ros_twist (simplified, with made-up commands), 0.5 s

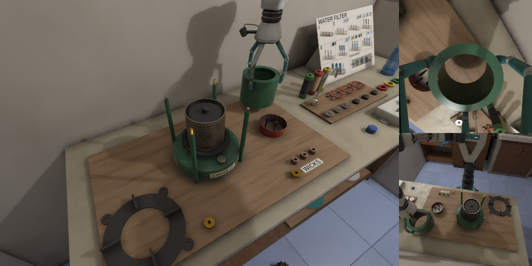R 685 -249 940, 0 0 -100, 37 -93 0, 131, tips 0 -71 199, 62 36 199, -63 37 200. Camera 182 271 1322, 65 -32 -69, -48 -88 -5

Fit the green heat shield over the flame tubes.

twist: {linear: {x: -0.050, y: 0.122, z: 0.176}, angular: {x: -0.01, y: 0.00, z: 0.06}}
gripper: {position: 0.116}
thumb: {thumb_x: 0.000, thumb_y: 0.000, thumb_z: 0.000}
index: {index_x: 0.000, index_y: 0.000, index_z: 0.000}
middle: {middle_x: 0.000, middle_y: 0.000, middle_z: 0.000}
